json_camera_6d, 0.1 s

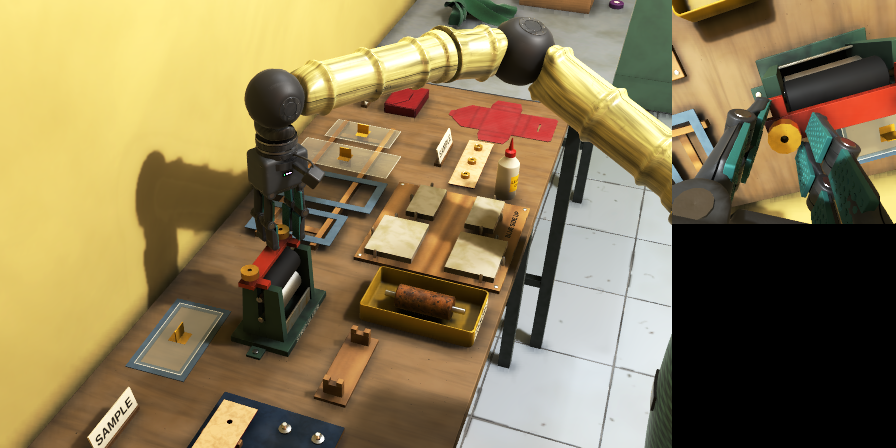R -89 7 1365, 0 82 57, -81 33 -48, 36. Camera 931, 0 -82 -58
{"arm": {"position": [-0.089, 0.007, 1.365], "rotation": [0.584, 0.464, -0.666, -0.812, 0.333, -0.480], "gripper": 0.036}}

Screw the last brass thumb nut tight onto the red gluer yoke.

{"arm": {"position": [-0.089, 0.008, 1.365], "rotation": [0.881, 0.269, -0.390, -0.473, 0.504, -0.722], "gripper": 0.036}}
